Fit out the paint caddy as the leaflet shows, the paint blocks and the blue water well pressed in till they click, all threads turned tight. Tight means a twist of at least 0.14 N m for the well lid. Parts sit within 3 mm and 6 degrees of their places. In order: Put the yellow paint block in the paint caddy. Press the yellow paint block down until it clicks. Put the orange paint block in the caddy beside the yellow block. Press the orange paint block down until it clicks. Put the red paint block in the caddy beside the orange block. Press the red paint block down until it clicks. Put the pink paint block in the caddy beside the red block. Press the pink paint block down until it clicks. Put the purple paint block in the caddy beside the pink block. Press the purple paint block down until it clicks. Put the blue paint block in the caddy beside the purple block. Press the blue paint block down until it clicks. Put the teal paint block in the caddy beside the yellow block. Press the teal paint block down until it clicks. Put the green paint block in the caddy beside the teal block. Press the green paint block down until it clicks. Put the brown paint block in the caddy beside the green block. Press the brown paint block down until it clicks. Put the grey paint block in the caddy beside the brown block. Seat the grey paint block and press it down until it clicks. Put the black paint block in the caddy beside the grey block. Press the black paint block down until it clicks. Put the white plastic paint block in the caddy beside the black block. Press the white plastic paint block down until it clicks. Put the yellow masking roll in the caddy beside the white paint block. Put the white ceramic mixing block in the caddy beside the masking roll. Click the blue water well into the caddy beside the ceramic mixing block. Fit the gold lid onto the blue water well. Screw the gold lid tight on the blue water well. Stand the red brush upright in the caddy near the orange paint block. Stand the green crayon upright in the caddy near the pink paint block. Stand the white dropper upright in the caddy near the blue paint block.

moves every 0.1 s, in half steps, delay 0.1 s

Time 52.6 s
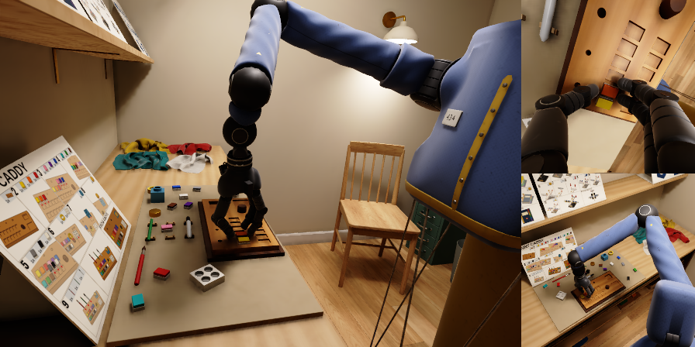C518 R495593427505599514582488556031t500473677i515525678m485527679e506450506

R516476505
R527482512t500499500
R534492515
R532500516502500499500
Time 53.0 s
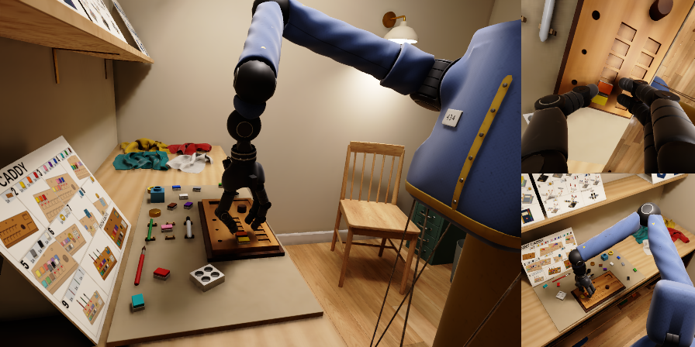C518 R497589429504599514582488556032t500472677i515527678m485527679e507448509

R521510509
R510516501
R503518498
R503520501e495514496
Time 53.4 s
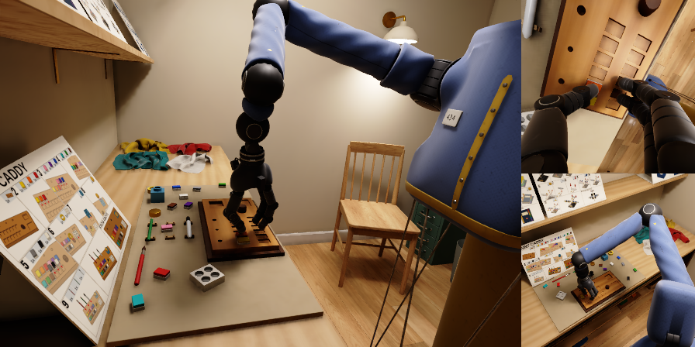C518 R501591431504599514582488556032t500472676i515527678m485527679e506449510

R505520502e495514496
Rt500497502e495514491
Rt500496503
hold
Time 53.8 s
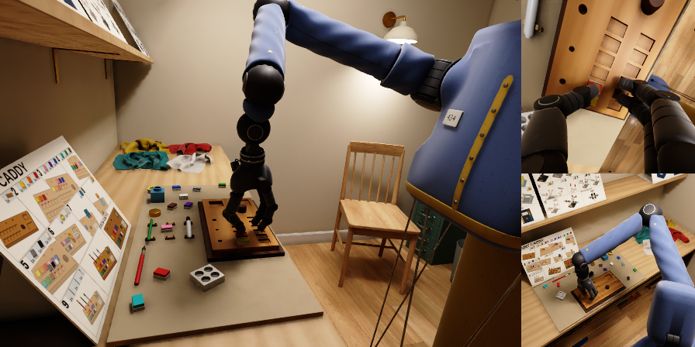C518 R501591430503599513582490556030t500474675i515527678m485527679e507449511

R506514503t500495503
R506502503t500494504
R506490503t500494504
R503478501t500494503
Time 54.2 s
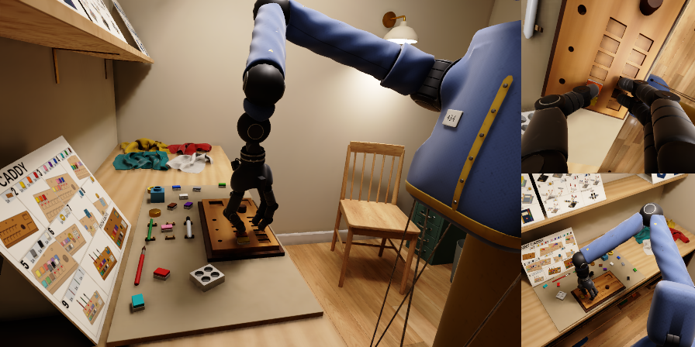C518 R501591431504599513582489556032t500472677i515527678m485527679e507448511

R496470493502502499500t500493501i500503500m500503499
R472472470497510502500t500496499i500505500m500505500
R443480447490516503500t500499498m500505500
R422490431487520505500e490518483
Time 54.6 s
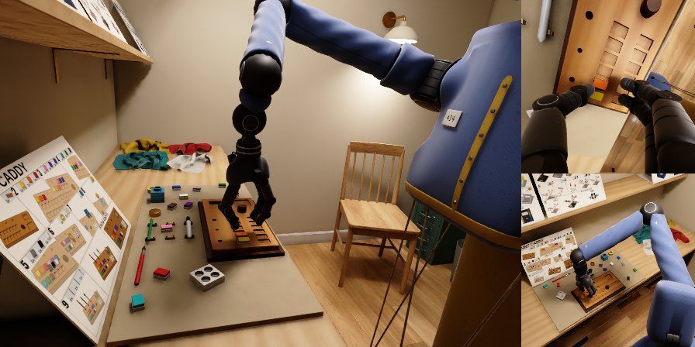C518 R495586425504599510586491551043t500466678i515531678m485531678e507447510

R413496423486524508500t500501499e488524475
R409498420486524508500e487528464
R408498418490524506500
R407496417494526506500
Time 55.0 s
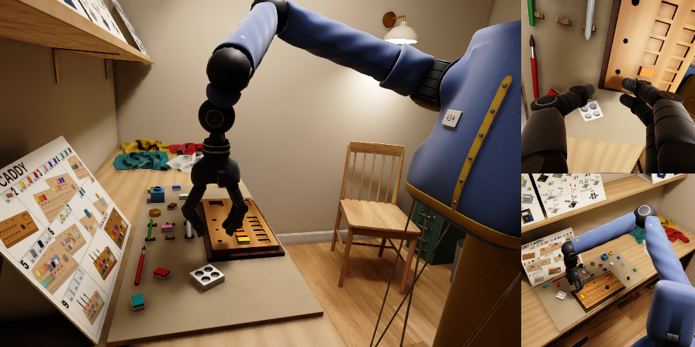C518 R475585409502600501593498536043t500466677i515532678m485532678e505452501

R410500417497526504500
R419506424499522503500
R433514437499518503500
R457522460500512504500e496528447
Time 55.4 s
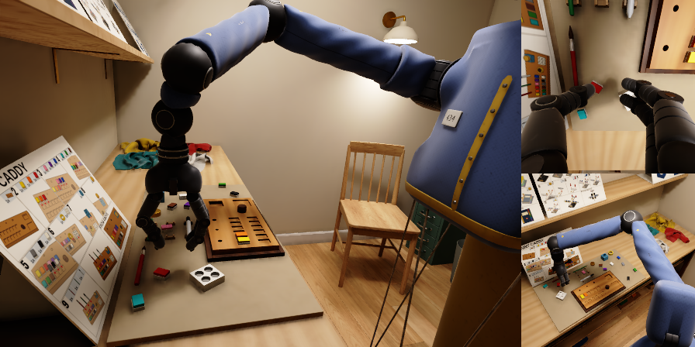C518 R459587394501600501598498521043t500466677i515532678m485532678e503457488

R484526484
R498516497
hold
hold
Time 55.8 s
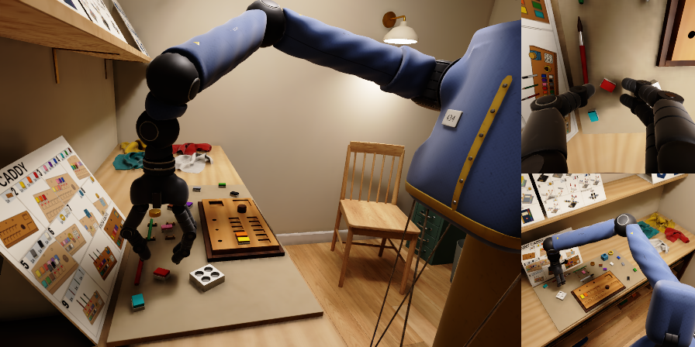C518 R455591391500600501598500518043t500466677i515532678m485532678e502461480

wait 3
R502498499
hold
hold
R502502499500504500500
R503508498500508500500
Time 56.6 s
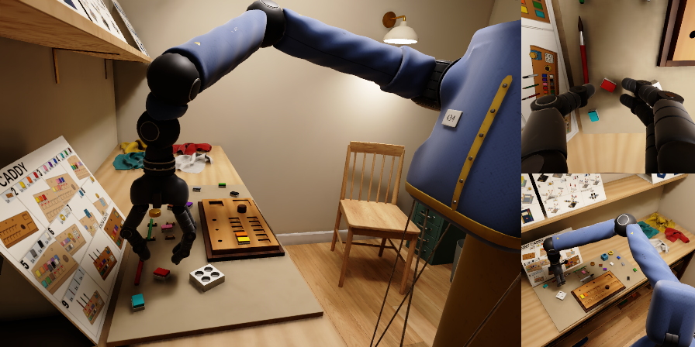C518 R455591391500600501598500518043t500466677i515532678m485532678e502461480

R506516499500514500500
R509522500500518500500
R509528500500516500500
R505530497500510500500
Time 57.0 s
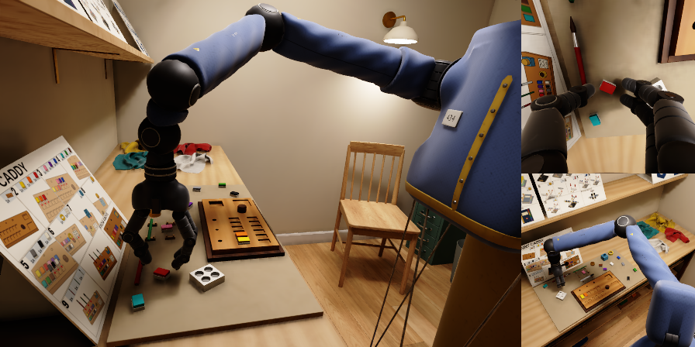C518 R456595391500600501600500508043t500466677i515532678m485532678e501465481

R503528498500506500500
R503522498
R502510499
hold
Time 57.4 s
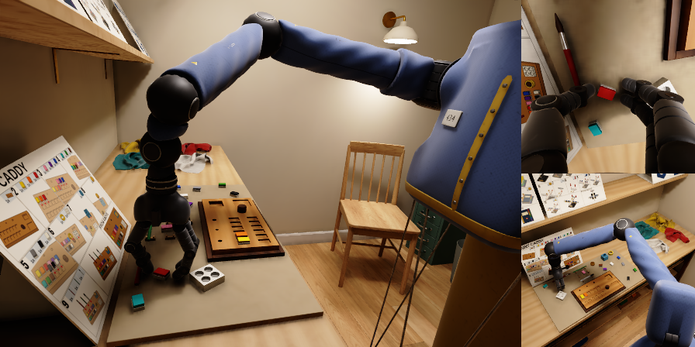C518 R456601391500600500600500503043t500467677i515532678m485532678e500469481

hold
R503496498
R503492498t500504500i500496500m500496500
R502490499t500507500i500494500m500493500
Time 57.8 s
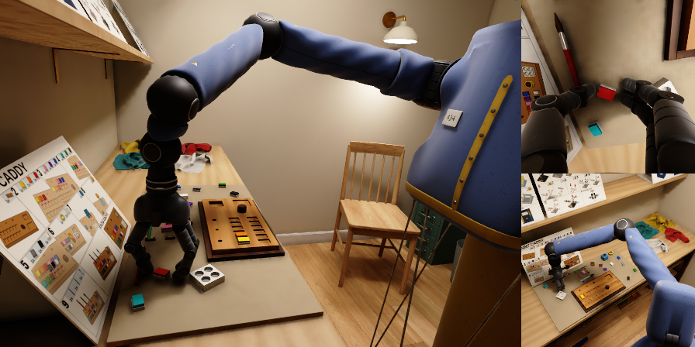C518 R456601391500600500600500503043t500467677i515532678m485532678e500470481

Rt500504499i500497499m500497499
Rt500503500i500497500m500497500
Rt500505500i500495500m500495500
Rt500504500i500496500m500496500
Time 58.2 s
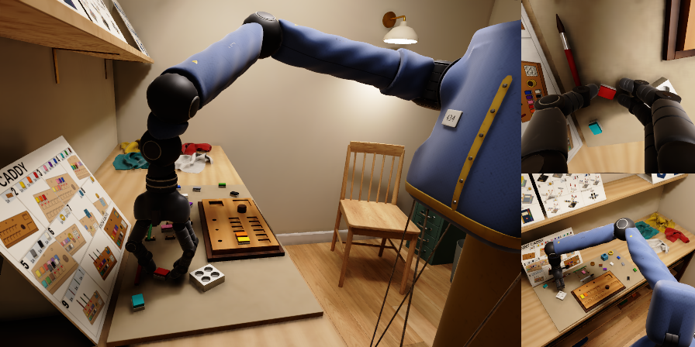C518 R456600391500600500600500503033t500472676i515527678m485527678e500469481

Rt500501500i500499500m500499500
Rt500503499i500498499m500498499
Rt500506498i500496499m500495499
Rt500508498i500494499m500494499
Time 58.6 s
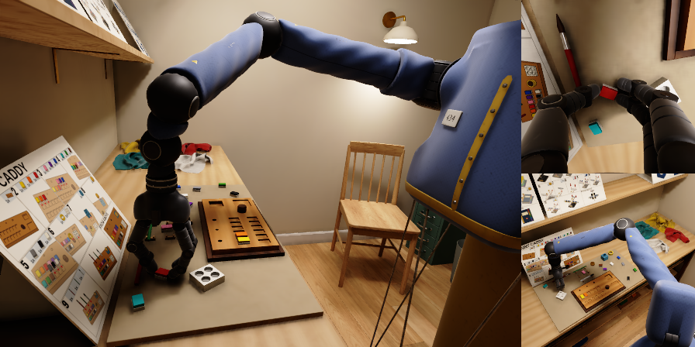C518 R456600391500600500600500503026t500475676i515524678m485524678e500469481

Rt500506498i500496499
R503500498t500506498i500497499m500493498
Rt500505499m500492498
Ri500499500
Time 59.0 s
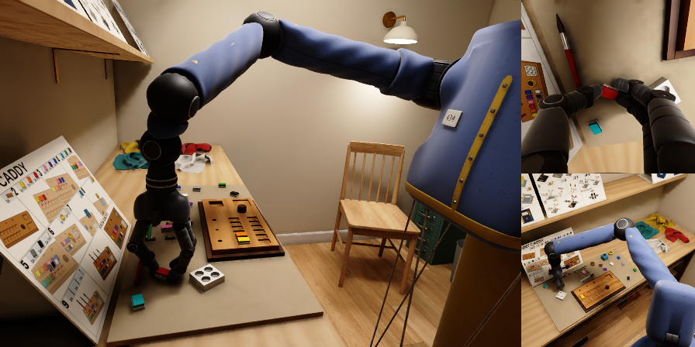C518 R456600391500600500600500503020t500479676i515519676m485524678e500469481

hold
R502500499m500494498
Rt500504499i500501501m500495499
R502496499t500503499i500502501m500496499
R502484499t500502499
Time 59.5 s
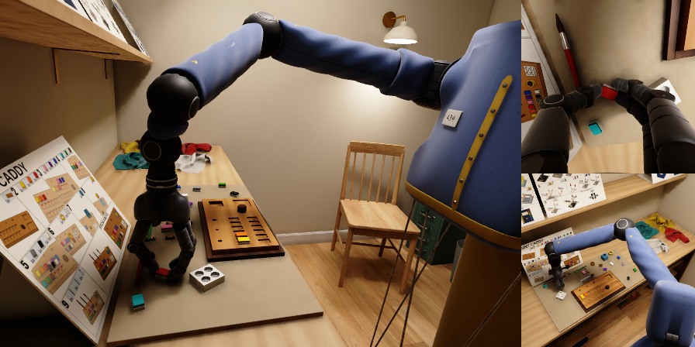C518 R456600391500600500600500503020t500478676i515518677m485524678e500469481

R505468502501498502500t500501499i500502500m500496499
R515440515501494502500e507458521
R529424532500488500500e510444543
R552440560500478500500t500505499i500499500m500494498e512448574
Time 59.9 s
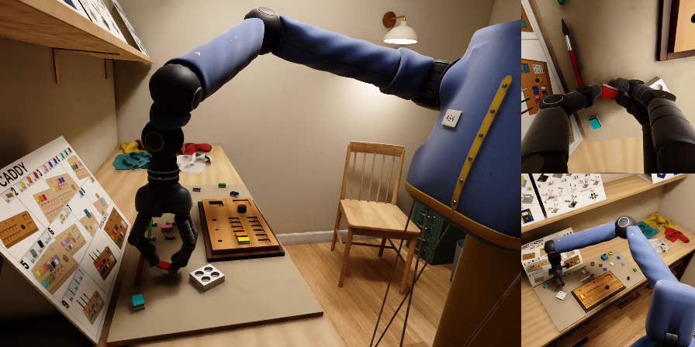C518 R457594392499600501600501505022t500477676i515520677m485524678e501464483

R571470586502470499500t500506498i500497499m500493498e512462594
R580490597503464496500t500507498e513472596
R582496596504462495500t500506498e516472585
R584500597511462491500t500505499
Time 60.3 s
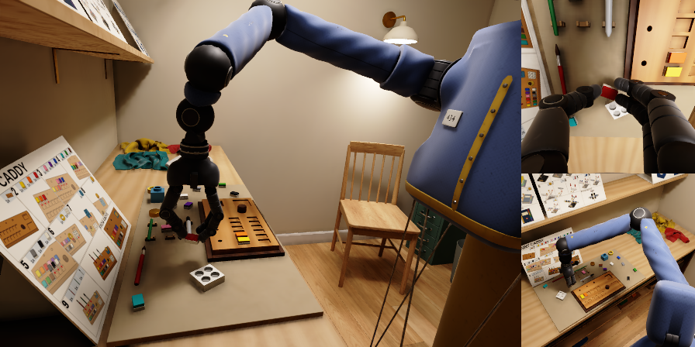C518 R472585411499600501596501528020t500478676i515518676m485524678e505452506

R582500594517462490500t500504499m500494498
R575506584517466490500t500503499i500501500
R564514574515470489500i500501501
R540522546509482492500t500502499i500502501m500495499
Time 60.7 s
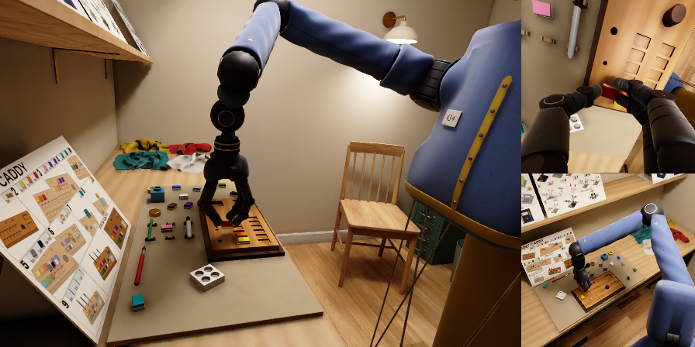C518 R487586429502600510586493550020t500478676i515518676m485524678e507448513

R518528520507492496500
R506520503e493510488
hold
R502496499
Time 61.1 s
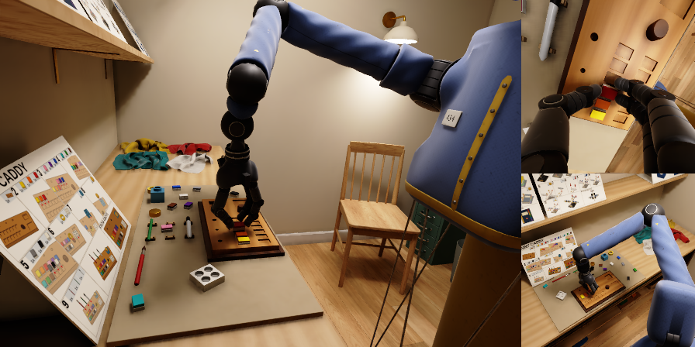C518 R492591435505599515582488557021t500478676i515519677m485524678e507449513

hold
hold
hold
R504502495
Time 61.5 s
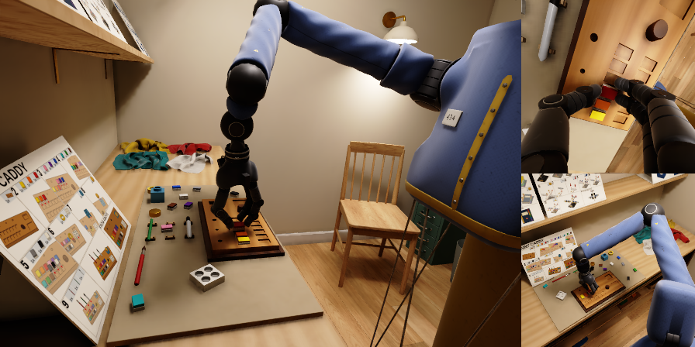C518 R492591435505599515582488556021t500477676i515519677m485523678e507449513

R506506494500502500500
R506508494
R503506494
R502502495
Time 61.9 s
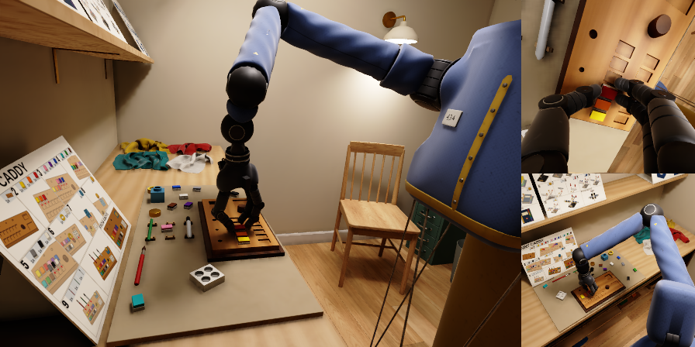C518 R493593434505599515582487556021t500477676i515519677m485523678e506450512

R499500494
R501498497
Rt500502500m500496499
Rt500501500m500498499
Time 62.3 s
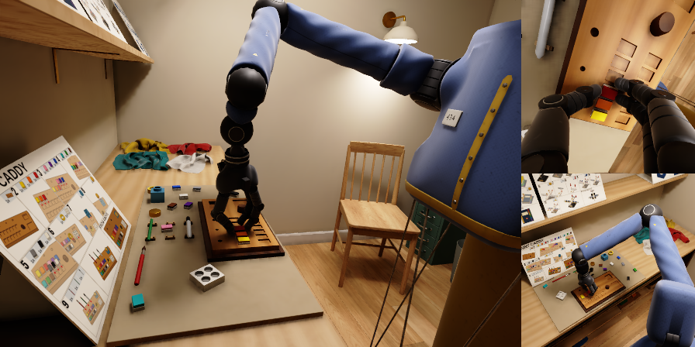C518 R493593434505599515582487556021t500478676i515519677m485524678e506450512

Rt500499500i500501500m500501500
Rt500498500i500503500m500502500
Rt500497500i500504500m500503500
Ri500503500
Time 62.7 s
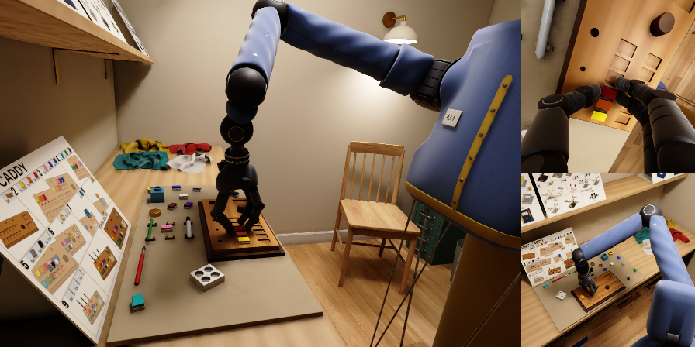C518 R493593434505599515582488556025t500476676i515521677m485525678e506450512

Rm500501500
Rt500499500
R503496498t500499500
R503488498
R504478500t500498500i500502500
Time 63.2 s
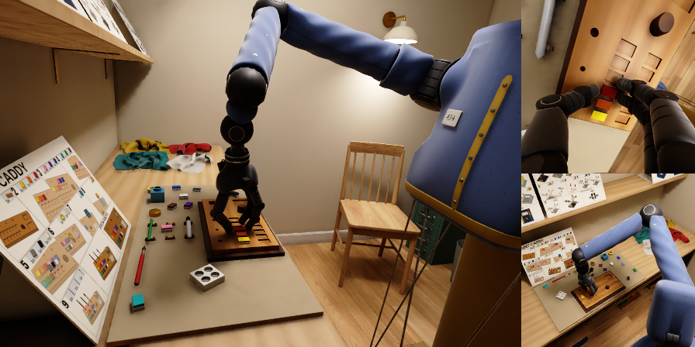C518 R493593434505599515582488556029t500474676i515523677m485527678e506450512

R515478506i500503501
R527482512
R534492515t500499500
R533500514i500501500
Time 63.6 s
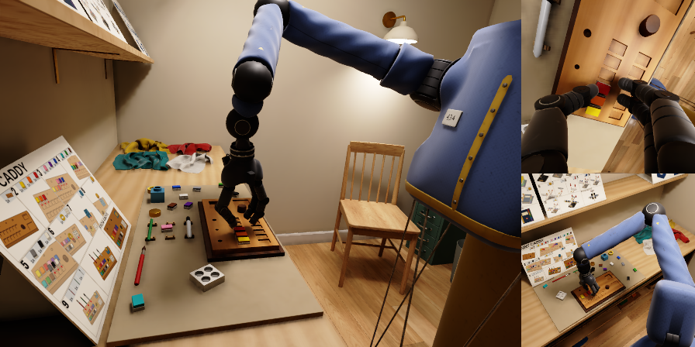C518 R497589436505599515582488556032t500472676i515526678m485527678e508448516

R520508507i500501500
R510514501e497510495
R503518498
R502522499
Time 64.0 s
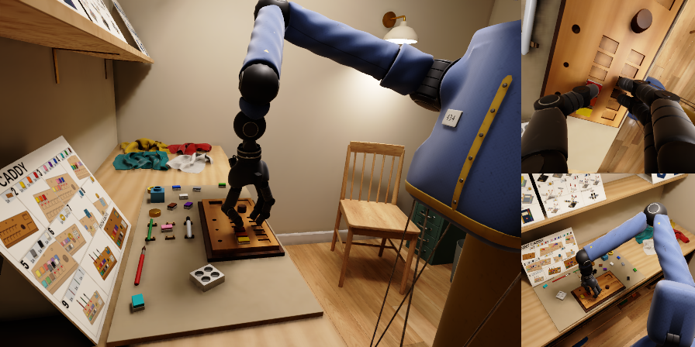C518 R499591437504599514582489556031t500473675i515527678m485527678e508448516

hold
R506518503t500496502
Rt500495503
Rt500495504
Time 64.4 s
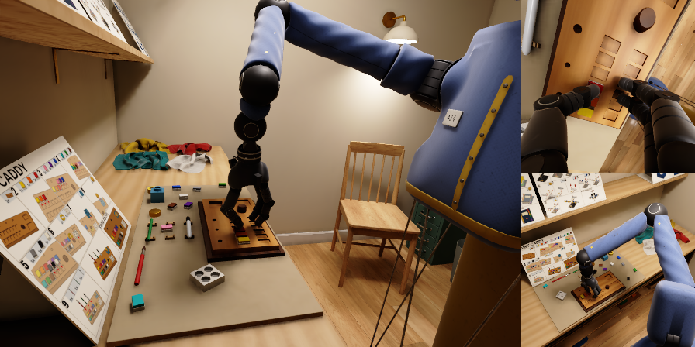C518 R499592437503599513582490556030t500474674i515527678m485527678e508449517

R505516502t500494504
R505504502
R506490503t500493504
R503478501t500493503
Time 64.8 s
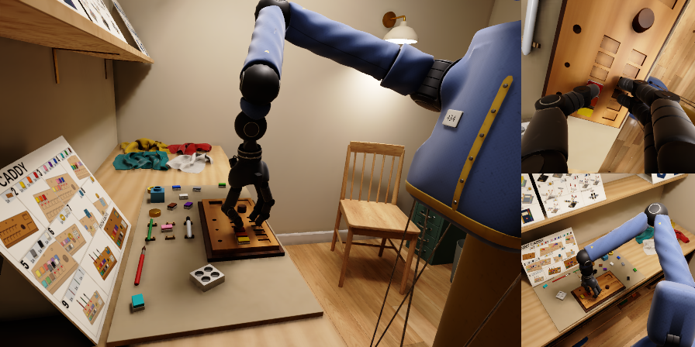C518 R499591437504599513582489556031t500473677i515527678m485527678e508449517

R497470499503508498500t500493502i500502500m500502500
R487472498501526502500t500499499
R475482500498546505500t500502498i500502500e502506520
R464492502498558505500t500503498e499516523
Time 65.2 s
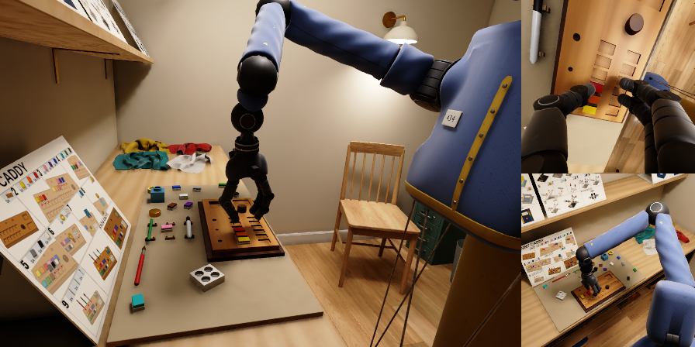C518 R497586437505599513589489545039t500467678i515528678m485528678e509447518

R462496501498560505500e497524523
R462498501497562506500e497528527
R465498499497562506500e498526529
R464498502497564506500e500526528
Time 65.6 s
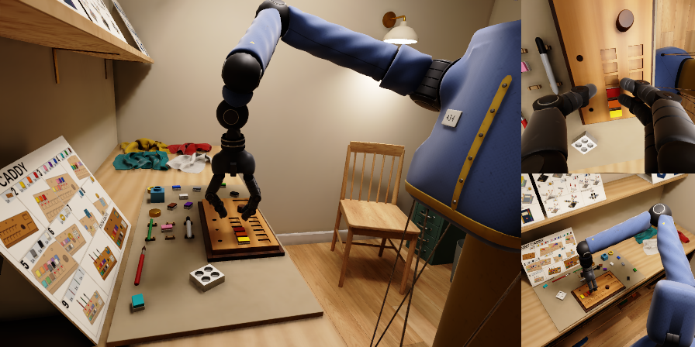C518 R489586438506599509600494502037t500469677i515529678m485529679e509450523

R463498500497562506500e499524523
R463498500496562509500
R463498500496564509500
R464498502497562506500
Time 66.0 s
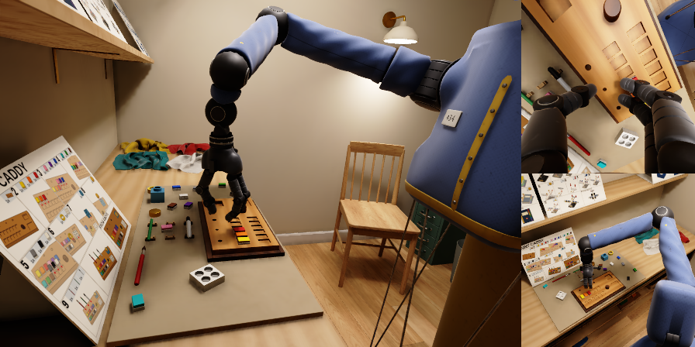C518 R481586438504600504590498456037t500469677i515529678m485529679e509455528

R463498500497562506500
R462498501498562505500e498520508
R463498500498562505500e497516504
R462496498500562504500
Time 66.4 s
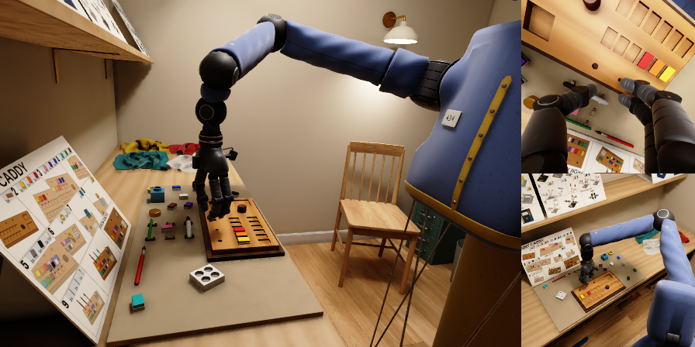C518 R472586439502600501561500421037t500469677i515529678m485529679e508460532

R463496500501562502500
R463498500500562500500
R462498501500564500500
R463498500501564502500e496500489
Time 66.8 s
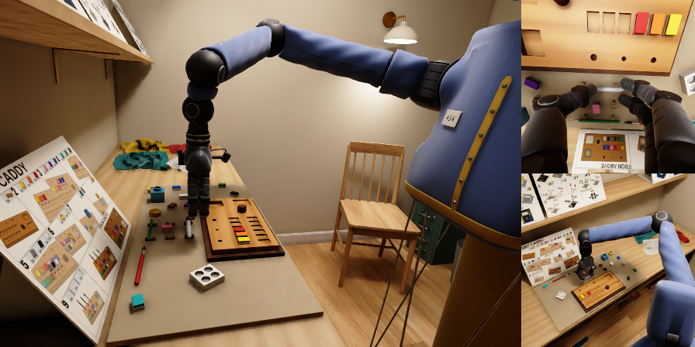C518 R462586439501600500512500401037t500469677i515529678m485529679e507465531

R465498499501562502500e497484479
R462494498501562502500e496498484
R463496500501562502500e493516488
R462498501501562502500e492524491
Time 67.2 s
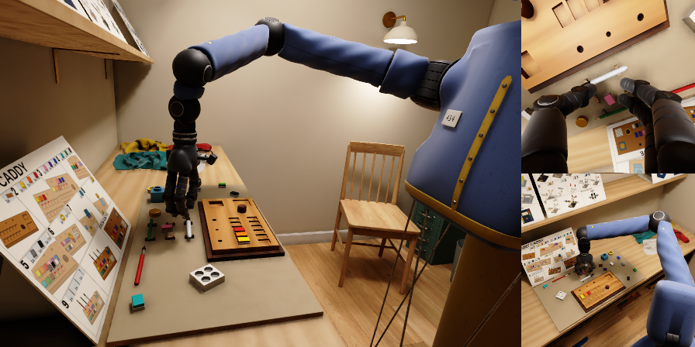C518 R455586439501600500472501404037t500469677i515529678m485529679e506463528

R463502500500562500500e491526489
R465506499498560501500e492520486
R468512500501554502500e494506481
R479520500501536502500e494506481
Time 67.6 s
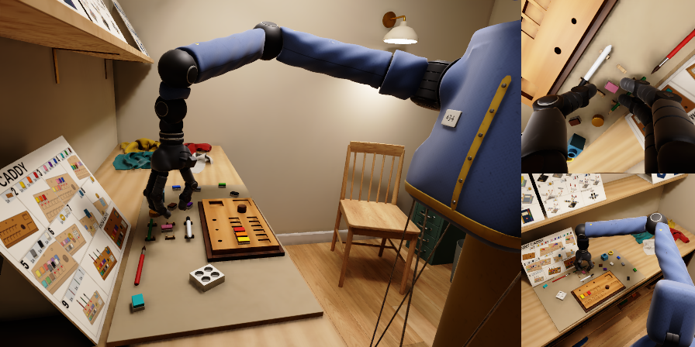C518 R447587439501600500433501426037t500469677i515529678m485529679e505467525

R489522497501518502500e494512485
R497516499501508502500
hold
hold
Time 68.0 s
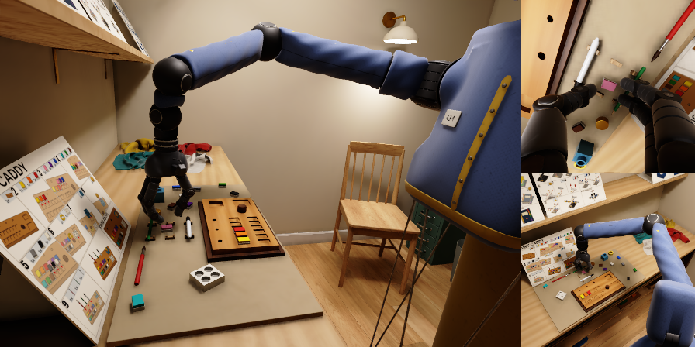C518 R444591439501600500423501436037t500469677i515529678m485529679e504468522

hold
R503498498
hold
R503506498
R504514500
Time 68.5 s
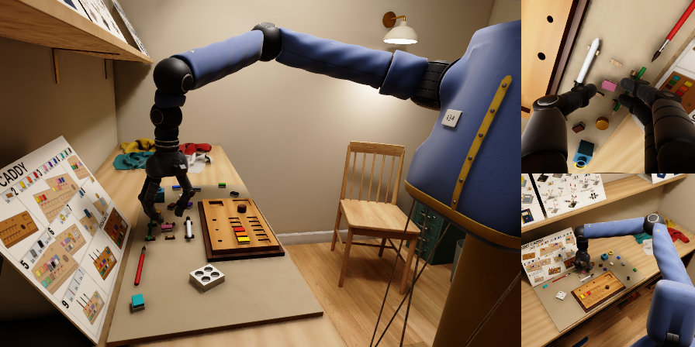C518 R445592439500600500424501436037t500469677i515529678m485529679e504468523

R504526500
R504532500498502501500
R504528500
R504518500
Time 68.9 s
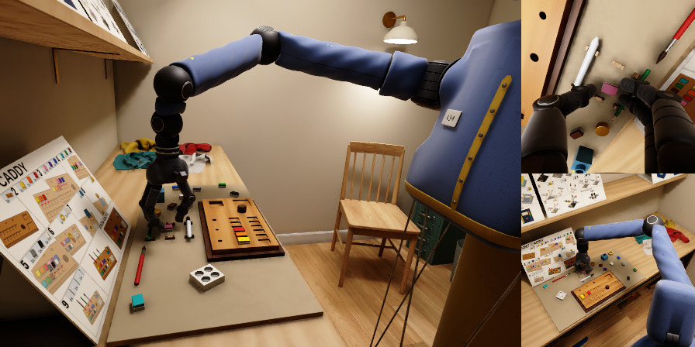C518 R445597439500600500423500436037t500469677i515529678m485529679e503471523

R503508498
hold
hold
Rt500505500i500496500m500495500
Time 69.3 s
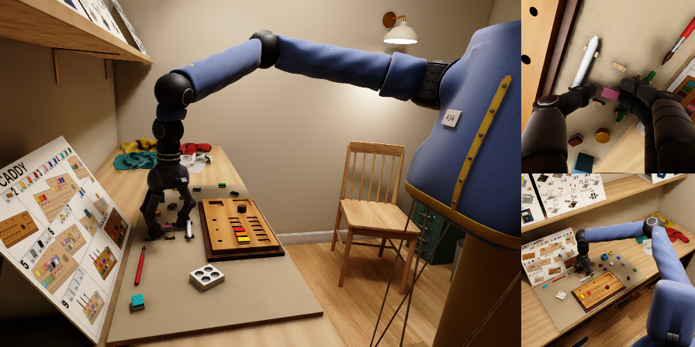C518 R445600440500600500423500436037t500469677i515529678m485529679e503474523

Rt500506500i500495500m500494500
Rt500506500i500495500m500494500
Rt500501500i500499500m500498500
Rt500504499i500497500m500496499
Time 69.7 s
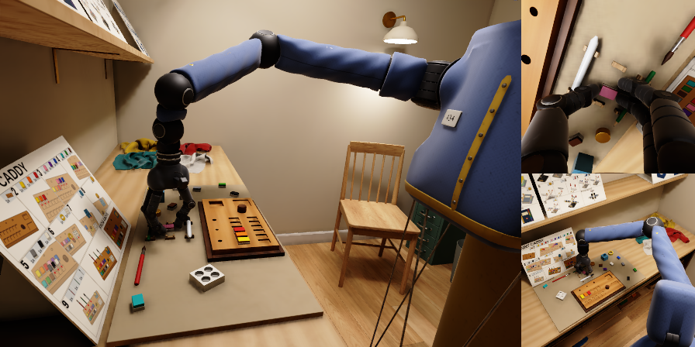C518 R445600440500600499423500436026t500475677i515524678m485524679e503474523

Rt500507498i500496499m500494498
Rt500508497i500494498m500493497
hold
R501498497t500506498m500493498
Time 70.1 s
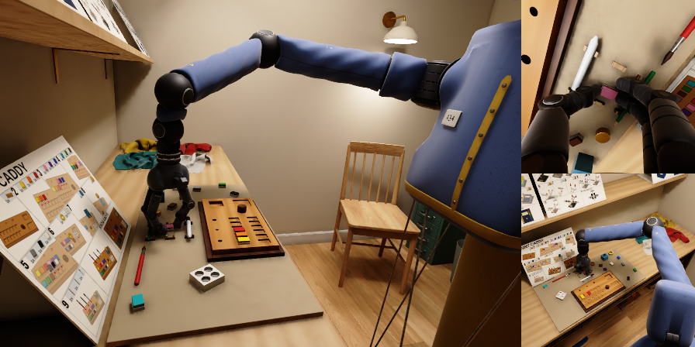C518 R445600440500600499423500436021t500478676i515520677m485523678e503474523

Ri500499500m500492498
Ri500499500m500491498
hold
hold
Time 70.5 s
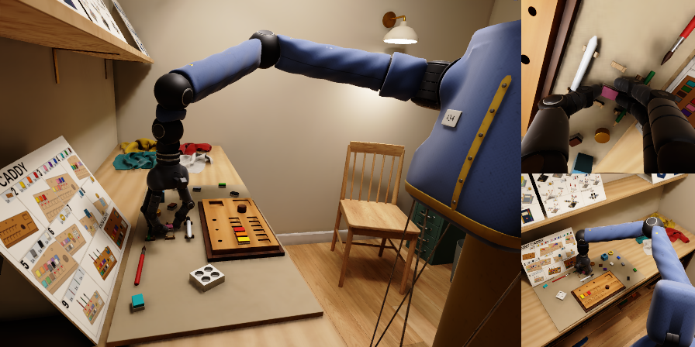C518 R445600439500600499423500436020t500478676i515518676m485523678e503474523

Rt500505499m500493498
R503496498t500504499i500501500
R503482498i500501501
R504466500502496499500t500503499i500502501m500494499e503480496
R512446500502480499500e506462499
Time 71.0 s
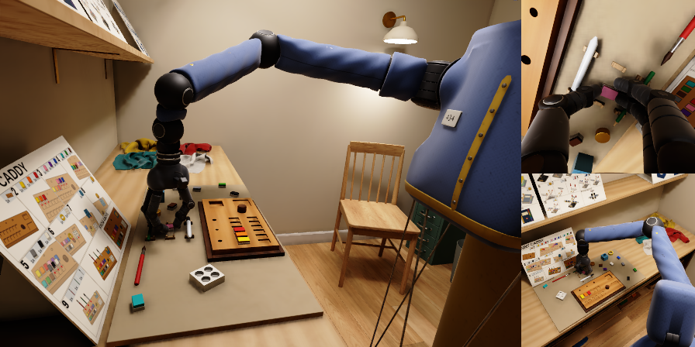C518 R445599439500600499423500436021t500477676i515518676m485523678e503473523

R524438498500460500500m500495498e510454506
R532446500500446500500t500502499i500501500m500495498e511458512
R535468501500438500500e508468507
R535484501502436499500e506476503
